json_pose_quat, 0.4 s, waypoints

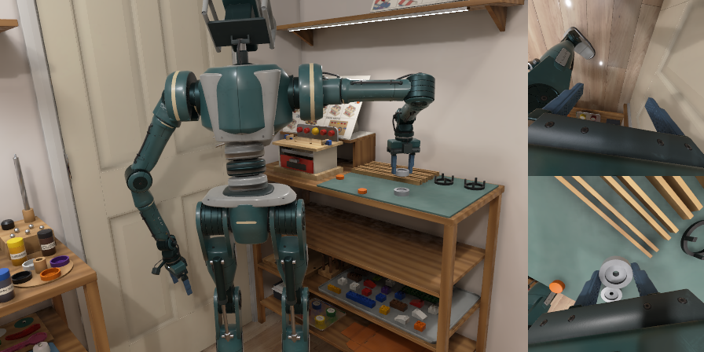R 270 -550 934, 1 2 -100, 18 -98 -2, 53. L 130 327 514, 14 -14 -98, 72 70 0, 110. Base. Camera -1325 -215 1387, 95 12 -28, 11 -99 -6
{"right": {"position": [0.270, -0.550, 0.934], "rotation": [0.011, -0.996, -0.088, -0.006], "gripper": 0.053}, "left": {"position": [0.130, 0.327, 0.514], "rotation": [0.092, 0.387, 0.917, -0.038], "gripper": 0.110}, "base": [0.000, 0.000, 0.000]}

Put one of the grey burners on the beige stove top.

{"right": {"position": [0.350, -0.456, 1.008], "rotation": [0.038, -0.970, -0.240, -0.013], "gripper": 0.043}}
